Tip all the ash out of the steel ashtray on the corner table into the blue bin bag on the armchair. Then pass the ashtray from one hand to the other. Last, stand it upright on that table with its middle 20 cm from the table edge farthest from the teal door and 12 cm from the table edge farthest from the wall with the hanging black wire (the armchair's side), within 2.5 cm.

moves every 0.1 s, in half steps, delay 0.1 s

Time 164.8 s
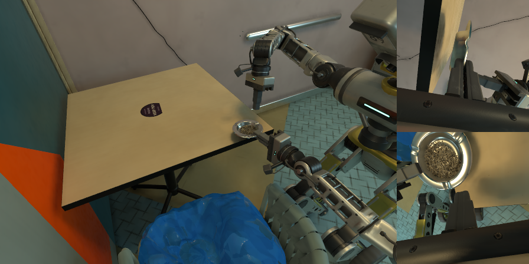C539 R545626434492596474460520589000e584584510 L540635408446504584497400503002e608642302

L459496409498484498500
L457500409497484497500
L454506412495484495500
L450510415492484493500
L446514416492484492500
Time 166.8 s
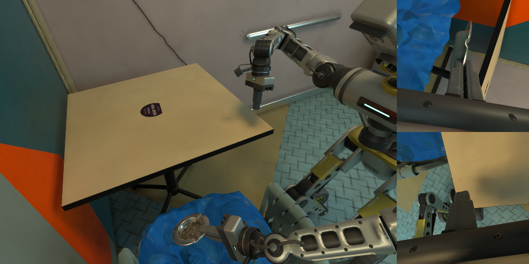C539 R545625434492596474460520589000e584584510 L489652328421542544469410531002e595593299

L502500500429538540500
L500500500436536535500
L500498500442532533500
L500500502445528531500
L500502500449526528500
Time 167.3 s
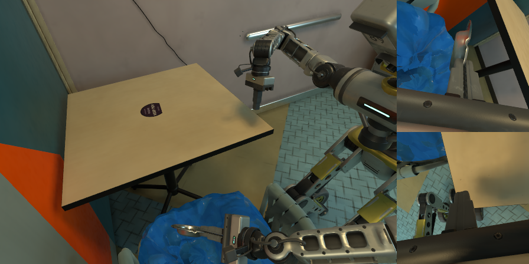C539 R545626434492596474460520589000e584584510 L489652328421542544520450584002e597597296

L500498500449526528500
L500498500449526530500
L500500500447528530500
L500502500443530531500
L500500500438534534500
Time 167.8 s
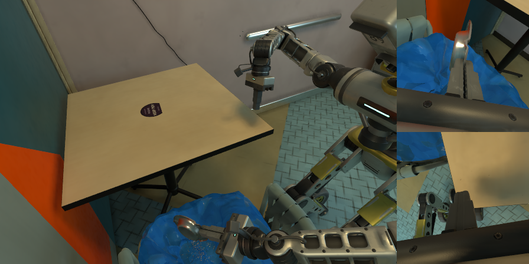C539 R545626434492596474460520589000e584584510 L489652328420542543550505586002e598599295

L500500500433536538500
L500500500433536538500
L500498500438534536500
L500498500453526527500
L500500500469516517500
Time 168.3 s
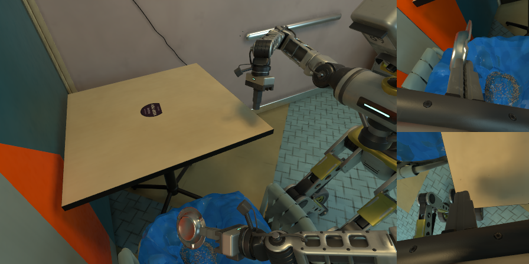C539 R545626434492596474460520589000e584584510 L489652328421542544560567544002e599603293

L500500500486508509500
L500500500497502503500
hold
hold
L500500502500500500500
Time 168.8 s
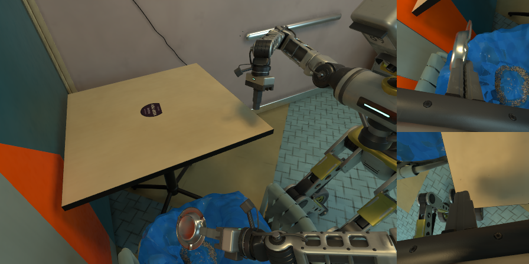C539 R545626434492596474460520589000e584584510 L489652328421542544558574534002e599604293

hold
hold
R498500500 L503494505509496496500
R492500500500500498510 L507488513522492489500
R486498501499502496507 L511480520539484481500
R480498502499504496500 L513472530556478473500
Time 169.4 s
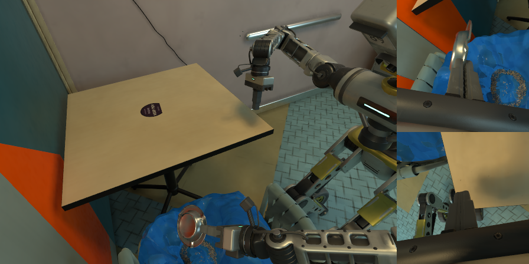C539 R544625434492596474460521589010e583584510 L490651330421542545560569542002e599602293

R478498503497504497506 L514466536562476468500
R476498501497504495509 L517466537566476467500
R476498501499504494500 L517464537568476466500
R476498501499502494504 L517464537568476466500
R476498503497502495500 L515464538566474467500
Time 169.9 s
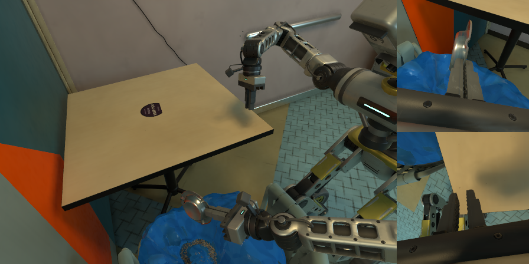C539 R538625434496596473464524590013e582579508 L494642339422536550558513581002e601596291

R476498503497504497504 L517466539566476467500
R476498501497504497500 L522470554566480467500
R476498501497504495504 L529478574562486468500
R476498501499504494500 L536486586557494471500
R476498501499504496504 L539492594550500475500
